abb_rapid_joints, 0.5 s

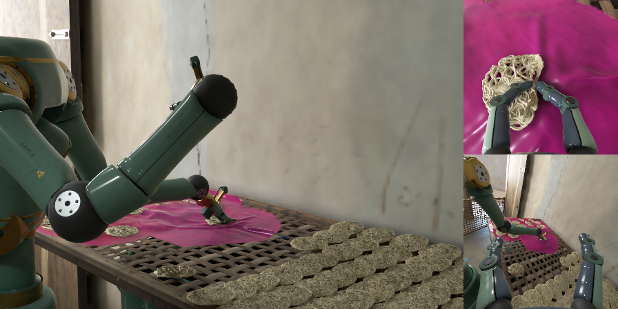R joints 49 30 -13 99 124 -84 24, 379 -75 1169, -18 98 -7, 91 20 36, 83, tips 0 -50 96, 0 49 97. L joints 20 16 29 67 -13 -46 105, 423 485 779, 46 55 -70, 68 -72 -13, 4, tips 0 0 95, 0 -15 96. Torso joints 405. Camera 438 -1083 1240, 0 99 -17, 100 0 2
T_ROB_R: MoveAbsJ [48.7,30.4,-13.1,99.1,124.0,-84.4,23.9], vmax, fine, tool0;
T_ROB_R: g_MoveTo 83.2;
T_ROB_R: Set_thumb [0.0,-49.5,96.4];
T_ROB_R: Set_index [0.0,49.0,96.9];
T_ROB_L: MoveAbsJ [20.5,15.8,29.0,66.8,-13.0,-46.2,104.8], vmax, fine, tool0;
T_ROB_L: g_MoveTo 3.6;
T_ROB_L: Set_thumb [0.0,-0.2,95.0];
T_ROB_L: Set_index [0.0,-14.6,96.1];
Set_torso [404.7];

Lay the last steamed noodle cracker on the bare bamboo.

T_ROB_L: MoveAbsJ [20.2,15.6,29.1,70.0,-12.2,-49.1,103.8], vmax, fine, tool0;
T_ROB_L: g_MoveTo 0.0;
T_ROB_L: Set_thumb [0.0,-12.4,87.6];
T_ROB_L: Set_index [0.0,7.4,86.1];
